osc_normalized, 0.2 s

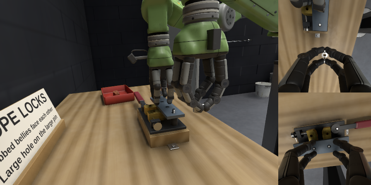R 540 7 957, -1 -1 -100, -16 -99 1, 45, tips 18 -31 147, 18 31 147, -18 31 147, -18 -31 147. L 519 171 988, 0 0 -100, -100 1 0, 0, tips 19 6 146, 18 -6 146, -18 -6 146, -18 7 146. Base. Camera 690 439 1100, -18 -95 -27, -98 21 -7

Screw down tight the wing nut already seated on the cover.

[0.003, 0.001, 0.003, 0.001, -0.005, 0.005, 0.28, 0.000, 0.000, 0.000, 0.000, 0.000, 0.000, 0.000, 0.000, 0.000, 0.000, 0.000, 0.000, 0.000, 0.000, 0.000, 0.000, 0.000, 0.000, 1.00, -0.006, 0.003, 0.008, 0.000, 0.000, 0.000, 0.000, 0.000, 0.000, 0.000, 0.000, 0.000, 0.000, 0.000, 0.000]
